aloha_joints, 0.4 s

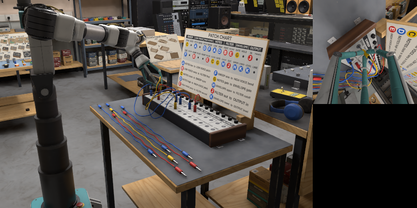R joints 75 -23 -89 36 -142 99 -68, 625 139 111, 40 -52 -75, 47 -59 66, 10, tips 0 -10 198, 12 5 199, -11 5 199. Torso joints 445. Base. Camera -19 -1448 607, 34 88 -34, 93 -37 -2
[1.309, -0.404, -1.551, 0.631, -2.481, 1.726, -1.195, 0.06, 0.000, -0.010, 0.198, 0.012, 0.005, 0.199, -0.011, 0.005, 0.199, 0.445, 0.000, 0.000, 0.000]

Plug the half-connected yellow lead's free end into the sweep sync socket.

[1.295, -0.407, -1.531, 0.624, -2.517, 1.729, -1.200, 0.00, 0.000, -0.009, 0.198, 0.001, 0.003, 0.195, 0.000, 0.003, 0.195, 0.444, 0.000, 0.000, 0.000]
